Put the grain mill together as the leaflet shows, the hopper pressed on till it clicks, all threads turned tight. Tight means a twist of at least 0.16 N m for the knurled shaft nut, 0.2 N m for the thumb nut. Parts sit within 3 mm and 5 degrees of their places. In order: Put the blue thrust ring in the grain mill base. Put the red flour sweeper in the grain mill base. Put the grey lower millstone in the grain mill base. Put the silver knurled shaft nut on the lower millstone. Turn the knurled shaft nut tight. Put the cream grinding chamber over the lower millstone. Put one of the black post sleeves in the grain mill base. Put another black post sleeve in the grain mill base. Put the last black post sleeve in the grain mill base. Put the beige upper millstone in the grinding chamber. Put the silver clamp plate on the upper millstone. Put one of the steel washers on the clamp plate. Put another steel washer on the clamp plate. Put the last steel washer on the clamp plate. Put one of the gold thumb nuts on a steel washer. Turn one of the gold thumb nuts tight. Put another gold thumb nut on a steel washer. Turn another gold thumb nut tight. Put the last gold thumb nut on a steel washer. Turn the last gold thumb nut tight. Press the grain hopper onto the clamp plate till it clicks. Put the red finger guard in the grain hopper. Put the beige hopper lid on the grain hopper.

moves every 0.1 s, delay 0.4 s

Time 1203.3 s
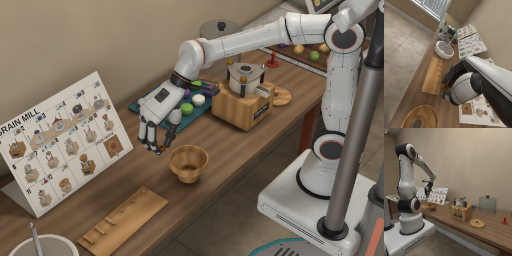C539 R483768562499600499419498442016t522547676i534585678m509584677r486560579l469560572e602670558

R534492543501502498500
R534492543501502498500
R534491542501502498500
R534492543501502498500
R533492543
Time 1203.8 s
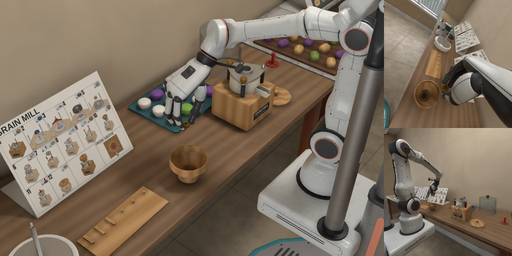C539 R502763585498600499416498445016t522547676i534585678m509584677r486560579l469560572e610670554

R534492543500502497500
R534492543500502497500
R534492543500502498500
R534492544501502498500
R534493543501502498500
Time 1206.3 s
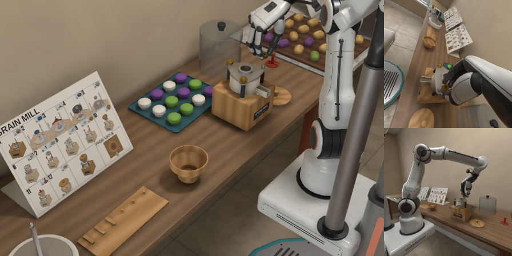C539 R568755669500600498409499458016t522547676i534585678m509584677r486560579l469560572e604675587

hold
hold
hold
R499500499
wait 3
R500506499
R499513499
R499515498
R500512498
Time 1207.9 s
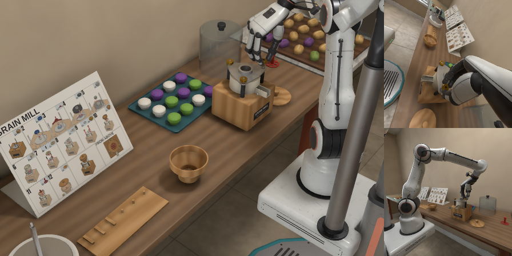C539 R567762668500600498409499458016t522548676i534585678m509584677r486560579l469560572e604675587

Rm500495498
hold
hold
R500500499500512500500t502519494i498491497m500494497
R500500499500525500500t502520494i498490497m500493498
R500500499500536500500
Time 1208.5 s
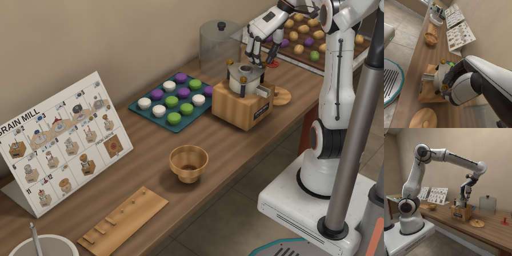C539 R567764668500600499409500458016t521547676i534584677m509583677r486561580l469560572e604676588

R500500498501543499500
R500500498502544499500
R500500498502542500500
R500500498502539500500
R500500498502535499500
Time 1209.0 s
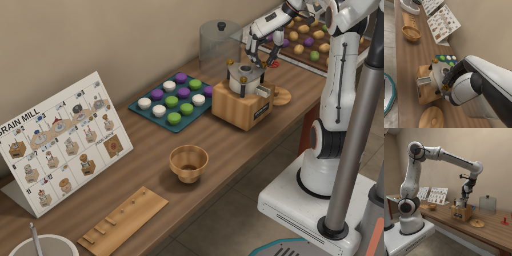C539 R568764668501600497400501506016t521547676i534584677m509583677r486561580l469560572e605672574

R500500498502531499500
R500501498501528499500
R500501498501525499500
R499500498501522499500
R499500498501520499500
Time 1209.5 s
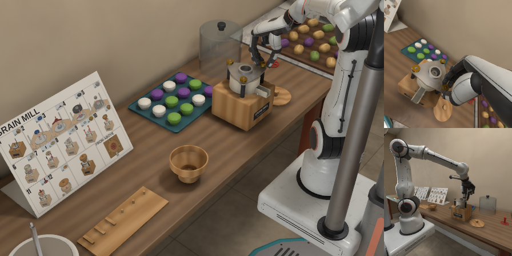C539 R568764668501600498428502569016t520547676i534584677m509584678r486561580l469560572e607670552

R499501498501519499500
R499501498500518499500t505520494m499492496
R499501498500518499500
R499501498500519499500
R499501498500520499500
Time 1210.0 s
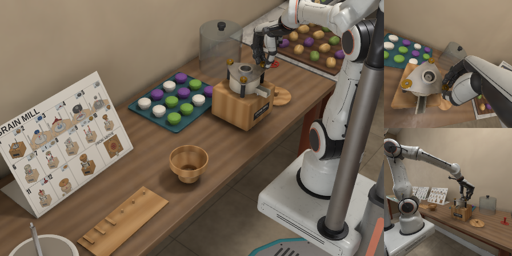C539 R568764668500600499463501593015t520547676i534584677m509584678r486561580l469560572e610671544

R499501499499522499500
R499501499499526499500
R499501499499530499500
R499501499500535499500
R498501499499542498500
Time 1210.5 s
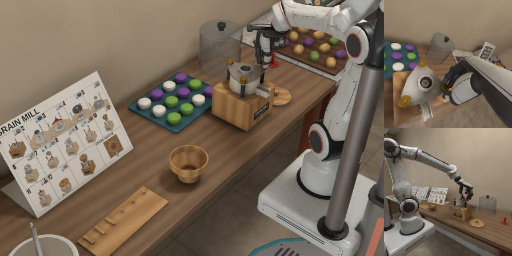C539 R568764668500600499495501600015t520548676i534585678m509584677r486561580l469560572e612671543

R498500500499547498500
R498501500499550498500t503518494i497488496
R499501500498552498500
R499501500498554498500
R499500500498553499500
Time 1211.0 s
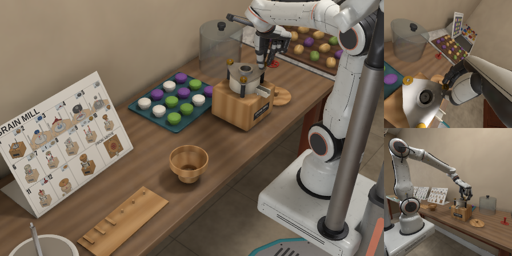C539 R568764668499600500565501576015t521548676i534585678m509584677r486561580l469560572e606670557

R499501500498550499500
R499501500498543499500t503517495i498489496
R499500500498527500500t501507498i499495499m500497499
Rt500499500i500501500m500501500
Ri500501500
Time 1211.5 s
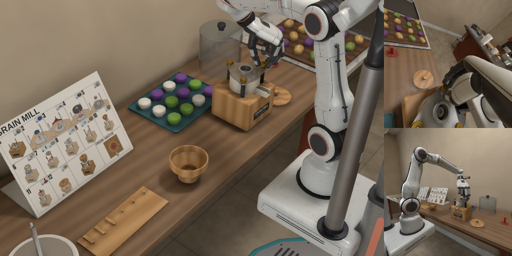C539 R567764668500600500599500489015t522548676i533585678m509584677r486561580l469560572e589676582

R500500499500500500500t500498500i500501500m500501500
R500500499t500498500i500501500m500502500
Rt500497500i500502500m500502500
Rt500498500m500502500
hold
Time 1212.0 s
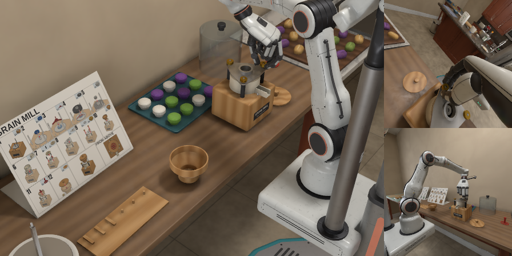C539 R567764668500600499594499466019t522547676i534588678m509586678r486561580l469560572e586679589

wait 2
R501500500500486500500
R502500500500472501500
R502499499500459501500m500501500r500499502l501498503
R502498499500451501500r500498506l501498505
R501498498501447501500r500498505l500499505
